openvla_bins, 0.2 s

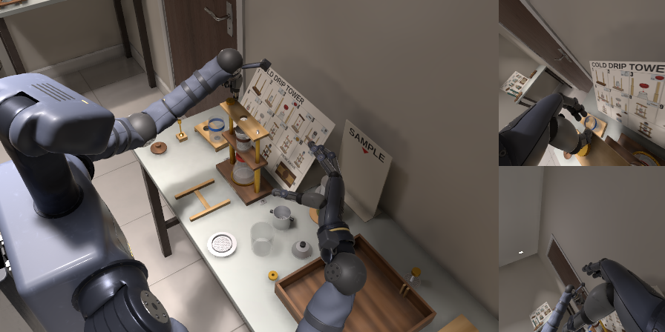R 92 8 927, -70 -48 53, 63 -77 13, 96, tips 15 -12 123, 21 106 124, 4 106 125, -13 107 122, -28 104 102. L -46 -231 1512, 0 69 73, 6 73 -68, 26, tips 18 -31 123, 24 -72 125, 6 -72 125, -10 -41 66, -21 -39 59. Base. Camera 1251, 0 -68 -73

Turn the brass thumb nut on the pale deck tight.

128 128 128 128 128 128 255 128 128 128 128 128 128 128 128 128 128 128 128 128 128 128 124 135 121 128 128 128 87 128 131 129 128 128 128 128 128 128 128 128 128 128 128 128 128 128 128
